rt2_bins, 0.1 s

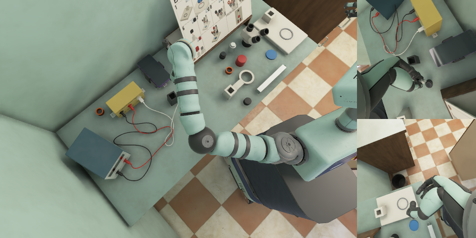R 529 -277 261, 72 35 -60, -27 -66 -70, 12, tips 14 22 91, 14 56 91, 5 37 62. L 582 433 171, 42 -47 -78, 47 -62 63, 1, tips 7 -32 104, 18 -43 106, 3 -48 107. Base. Camera 209 615 940, 24 -12 -96, -40 -91 1

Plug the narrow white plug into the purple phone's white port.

0 128 128 128 128 128 128 217 128 128 128 128 128 128 128 128 128 129 130 109 148 141 132 255 128 128 128 128 128 128 128 128 128 128 128 128
